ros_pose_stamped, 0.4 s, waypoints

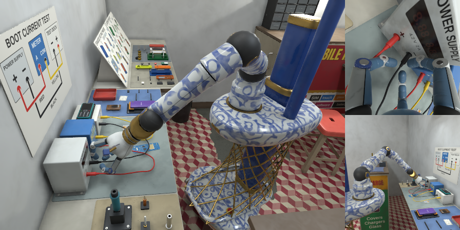R 714 55 48, 66 -26 -71, -1 -94 34, 24, tips 0 -21 133, 17 10 132, -17 10 132. Base. Camera 742 639 622, -37 -74 -56, -91 42 5
pose: {position: {x: 0.7138, y: 0.0551, z: 0.0480}, orientation: {x: 0.922, y: 0.056, z: 0.347, w: 0.161}}
gripper: {position: 0.0239}
thumb: {thumb_x: 0.0000, thumb_y: -0.0207, thumb_z: 0.1329}
index: {index_x: 0.0165, index_y: 0.0097, index_z: 0.1324}
middle: {middle_x: -0.0174, middle_y: 0.0097, middle_z: 0.1321}
base: {forward: 0.0000, left: 0.0000, turn_left: 0.000}

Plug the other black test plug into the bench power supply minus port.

pose: {position: {x: 0.7129, y: 0.0556, z: 0.0500}, orientation: {x: 0.922, y: 0.059, z: 0.348, w: 0.160}}
gripper: {position: 0.0271}
thumb: {thumb_x: 0.0000, thumb_y: -0.0215, thumb_z: 0.1329}
index: {index_x: 0.0180, index_y: 0.0106, index_z: 0.1326}
middle: {middle_x: -0.0190, middle_y: 0.0105, middle_z: 0.1323}
base: {forward: 0.0008, left: 0.0000, turn_left: 0.000}
